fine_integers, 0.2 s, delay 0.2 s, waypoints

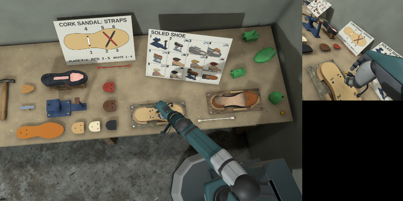R 236 -515 136, 18 -15 -97, 12 -98 18, 15, tips 15 25 124, 15 68 125, 7 43 75. Base. Camera 382 -213 1482, -10 -26 -96, -94 33 0
23588,-51501,13618,29569,1962,2507,1526,1523,2539,12428,1534,6814,12520,654,4314,7451,0,0,0

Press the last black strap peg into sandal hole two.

23563,-51493,13589,27732,2256,2684,1493,1525,2481,12446,1516,6826,12521,650,4317,7464,0,0,3
